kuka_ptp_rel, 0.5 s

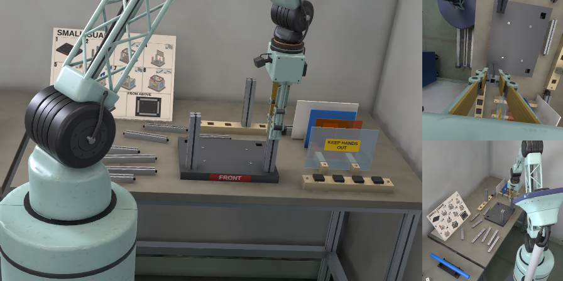R joints 52 31 116 0 33 -142, 445 -525 164, 0 0 -100, 100 0 0, 29. Torso joints 161. Base. Camera -1125 -141 888, 89 -12 -44, -8 -99 9

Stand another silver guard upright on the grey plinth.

PTP_REL {A1 -0.03, A2 0.22, A3 0.05, A4 -0.01, A5 -0.27, A6 0.03}
GRIP(0.4)
